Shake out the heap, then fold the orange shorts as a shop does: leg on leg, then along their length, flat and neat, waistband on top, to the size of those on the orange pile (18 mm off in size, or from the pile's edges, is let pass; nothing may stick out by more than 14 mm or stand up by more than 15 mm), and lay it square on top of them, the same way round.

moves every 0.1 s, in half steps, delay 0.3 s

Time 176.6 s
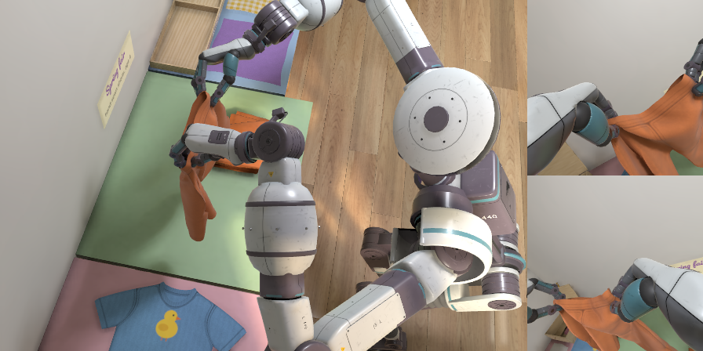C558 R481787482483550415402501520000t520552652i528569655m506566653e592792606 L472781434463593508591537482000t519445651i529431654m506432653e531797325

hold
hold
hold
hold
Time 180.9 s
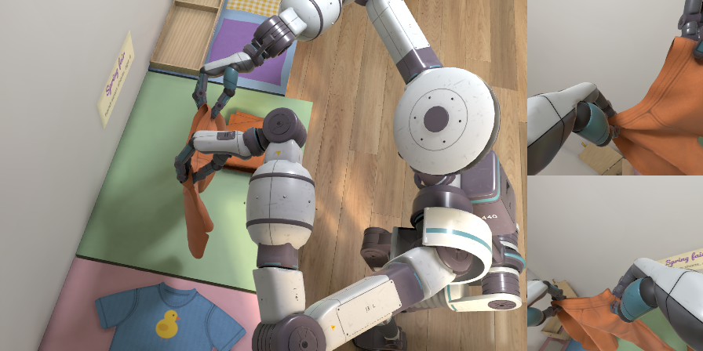C558 R481799482483550415402501520000t520552652i528569655m506566653e593797608 L472795432454582466589542482000t519445651i529431654m506432653e526792335

hold
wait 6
L500500500501508497500
R500498500 L501498497502516495500
R500496500 L500498496504522494500
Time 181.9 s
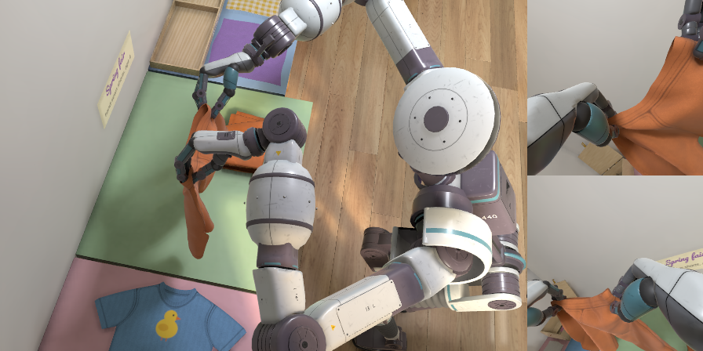C558 R481799482483550415402501520000t520552652i528569655m506566653e593797608 L472795432454582466589542482000t519445651i529431654m506432653e526792335

L499498494506528493500e526518457
R500496500 L499500494507532490500
R500496500 L500498496508536490500
R502494499 L500498496508538488500
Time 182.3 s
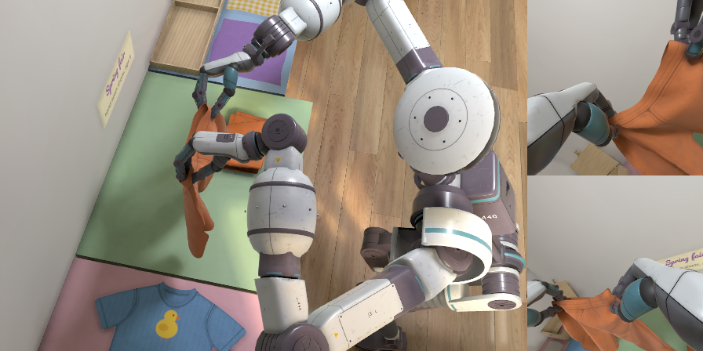C558 R481799482483550415402501520000t520552652i528569655m506566653e593796608 L472795432454584473588539473000t519445651i529431654m506432653e528794331

R500494500 L499498494508538488500
R500494500 L497498495508538488500
R500496500 L497500495508538490500e529526462
R500496500 L498500496508534490500
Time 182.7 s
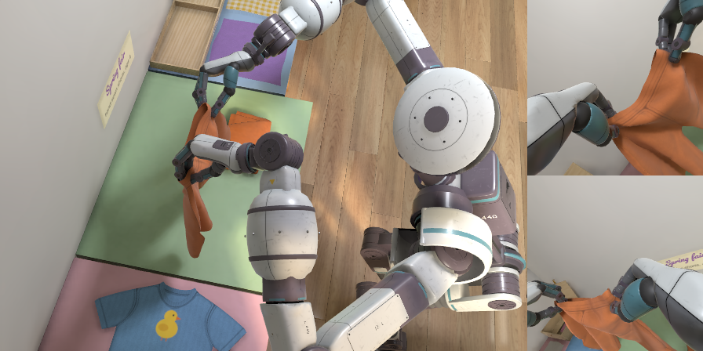C558 R482798482483550415402501520000t520552652i528569655m506566653e593796608 L472795432455589487581534453000t519445651i529431654m506432653e533799322

R500496500 L497498495508530490500
L498498496507528492500
R500498500500498500500 L497498497506522493500
L500500500503514497500
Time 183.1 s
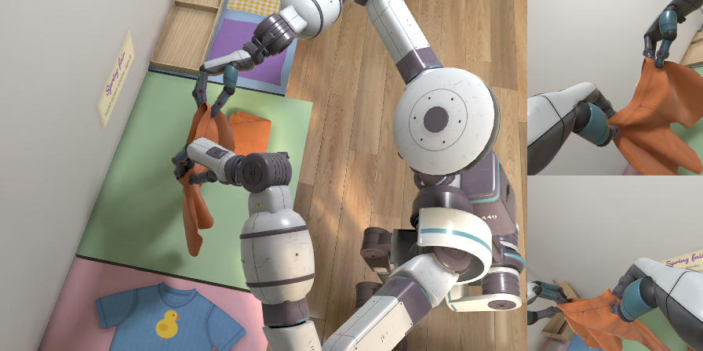C558 R481797482483550415402501520000t520552652i528569655m506566653e593796607 L472795432460592502570531436000t519445651i529431654m506432653e538804315

hold
L500500500
hold
hold
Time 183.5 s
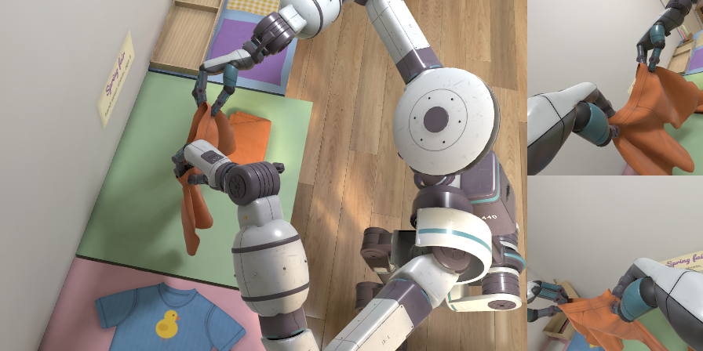C558 R481797482483550415402501519000t520552652i528569655m506566653e593796607 L472795432464593509562531428000t519445651i529431654m506432653e540807313

R532416494e514464496 L532418494e500460509
R559348488e523436492 L560348488e500426520
R559360490 L561360489
R527460496 L527458496
R466580507e492530506 L464582508
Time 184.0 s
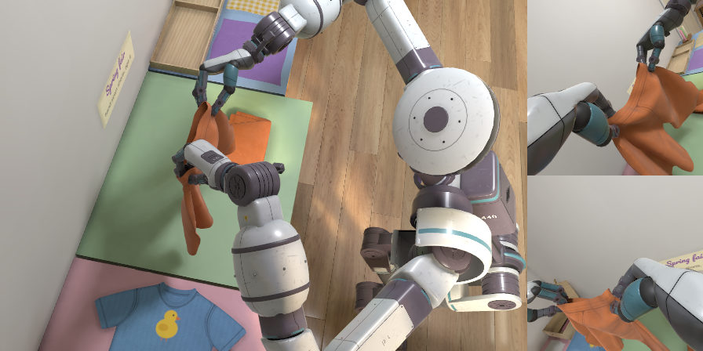C558 R482793482484550415402501519000t520552652i528569655m506566653e593794607 L473792431465593509562531428000t519445651i529431654m506432653e540805313

R424658513e480558509 L424658513
R437634511 L436634510
R484542503 L482540504
R541414494 L541416494
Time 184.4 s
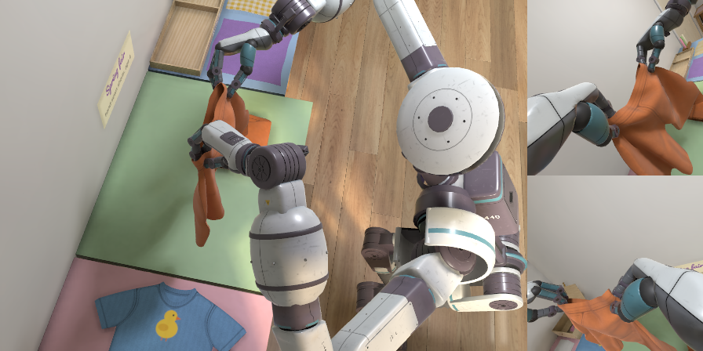C558 R490780481483550415402500520000t520552652i528569655m506566653e595789606 L480778430464593509562532428000t519445651i529431654m506432653e540799315

R574342488e522438490 L574344488501500502500e498432519
R557372489 L559372490
R515464495 L516464497
R457586507 L457586507
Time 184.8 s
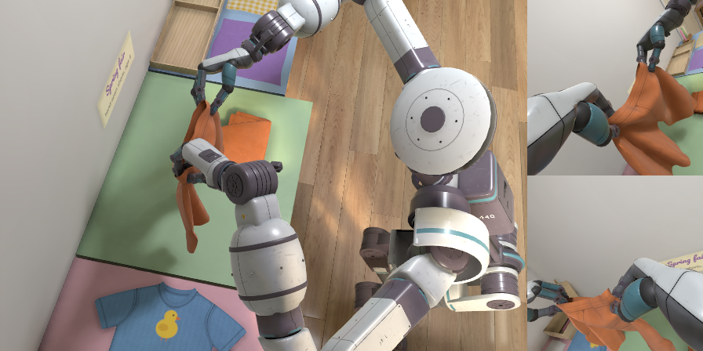C558 R481796482484550415402501519000t520552652i528569655m506566653e593794607 L471794432465593509562530428000t519445651i529431654m506432653e539805314

R427656514e480558509 L424656513e503568479
R443630511 L443630511
R486538504 L486538502
R541416494 L541416492
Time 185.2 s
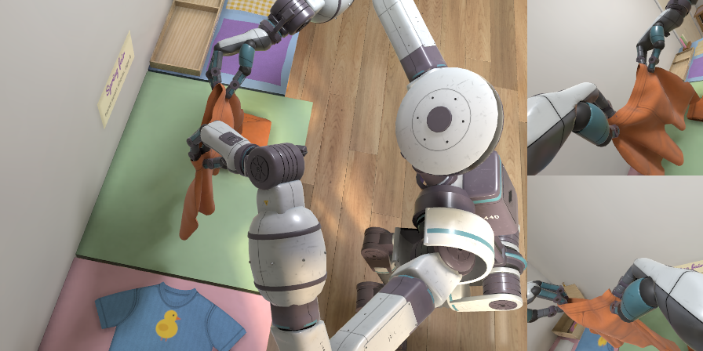C558 R489780481483550415402500520000t520552652i528569655m506566653e595789606 L479778430464593509562531428000t519445651i529431654m506432653e540800315

R569346488e523440492 L571346487e498432519
R555374490 L558374491
R516462497 L516462497
R459584508 L459584506
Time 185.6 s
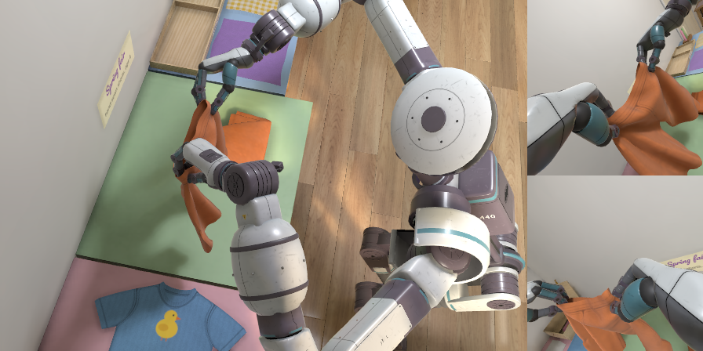C558 R483791482484549414402501519000t520552652i528569655m506566653e594794607 L473790431465593509563531428000t519445651i529431654m506432653e540805314

R426656512e480558509 L427654514e503568477
R442632509 L441632512e503556483
R480554505 L479554503e503524492
Le505500496
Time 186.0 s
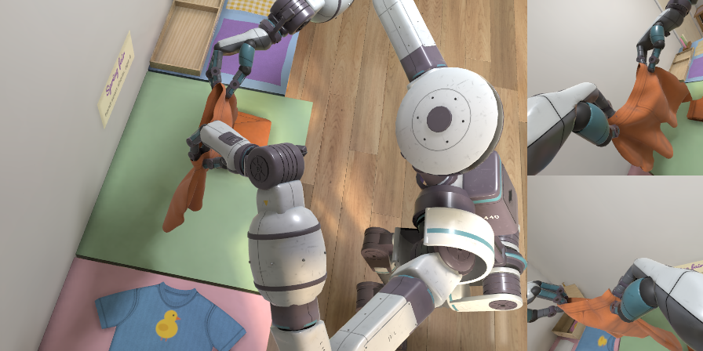C558 R489780481483550415402500520000t520552652i528569655m506566653e595789606 L479778430464593509562531428000t519445651i529431654m506432653e539800315

hold
hold
hold
hold
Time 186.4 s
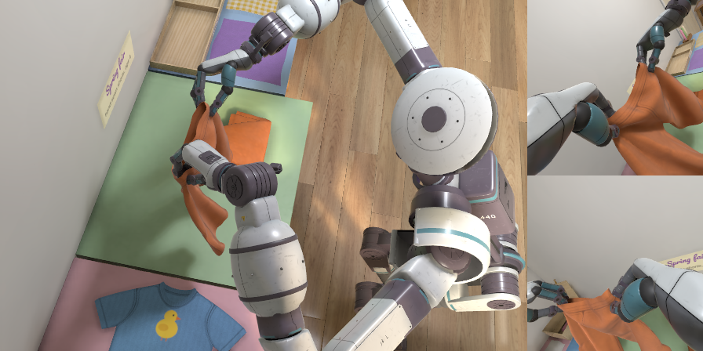C558 R481797482484550415402501519000t520552652i528569655m506566653e593795607 L472795432465593509562531428000t519445651i529431654m506432653e540807313

hold
R506496499
R506494499 L504494500
hold
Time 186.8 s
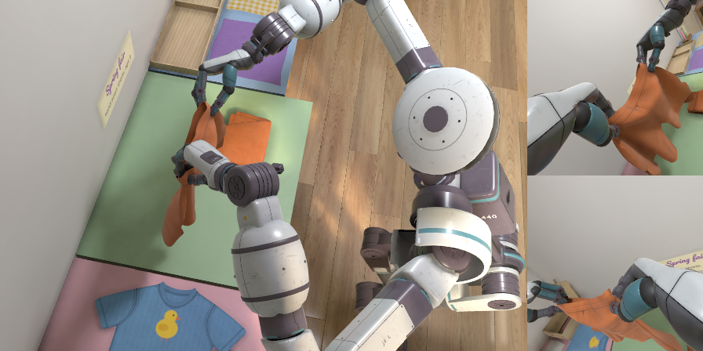C558 R481797482484550415402501519000t520552652i528569655m506566653e593795607 L471796432465593509562531428000t519445651i529431654m506432653e540806313

hold
hold
hold
hold
